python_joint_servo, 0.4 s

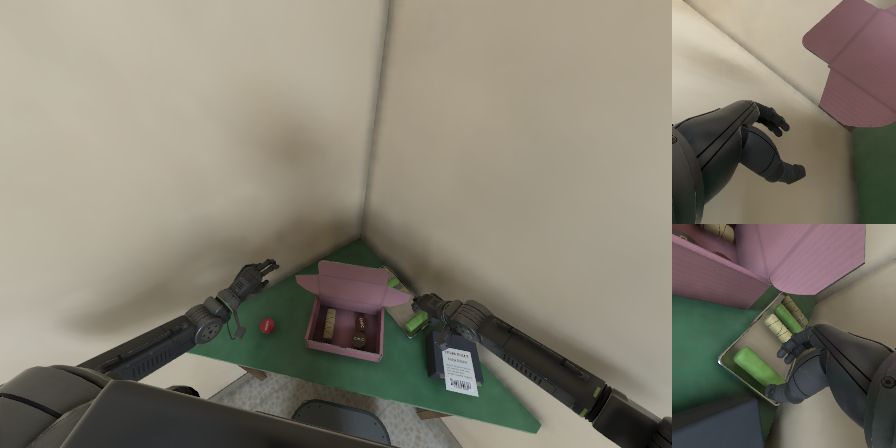R joints 23 51 -62 99 34 -37 7, 440 -203 67, 5 -14 -99, 72 69 -6, 38, tips 12 14 104, 20 64 105, 5 65 105, -8 34 55, -18 33 50. L joints -22 55 -21 105 47 25 -15, 431 271 181, 74 -23 -64, -53 39 -75, 50, tips 13 -8 104, 20 -70 105, 6 -71 105, -8 -34 55, -18 -33 50. Torso joints 881. Base. Camera 130 15 770, 67 13 -73, 19 -98 0
right.servo_j([0.401, 0.882, -1.076, 1.726, 0.595, -0.641, 0.121])
right.gripper.move(0.038)
right.move_thumb(0.012, 0.014, 0.104)
right.move_index(0.020, 0.064, 0.105)
right.move_middle(0.005, 0.065, 0.105)
right.move_ring(-0.008, 0.034, 0.055)
right.move_little(-0.018, 0.033, 0.050)
left.servo_j([-0.392, 0.958, -0.358, 1.827, 0.813, 0.435, -0.264])
left.gripper.move(0.050)
left.move_thumb(0.013, -0.008, 0.104)
left.move_index(0.020, -0.070, 0.105)
left.move_middle(0.006, -0.071, 0.105)
left.move_ring(-0.008, -0.034, 0.055)
left.move_little(-0.018, -0.033, 0.050)
torso.move(0.881)
base.move(0.000, 0.000, 0.000)

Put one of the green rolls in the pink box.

right.servo_j([0.412, 0.876, -1.088, 1.704, 0.627, -0.633, 0.101])
right.move_ring(-0.008, 0.034, 0.054)
right.move_little(-0.017, 0.033, 0.049)
left.move_ring(-0.009, -0.034, 0.055)
left.move_little(-0.017, -0.033, 0.049)
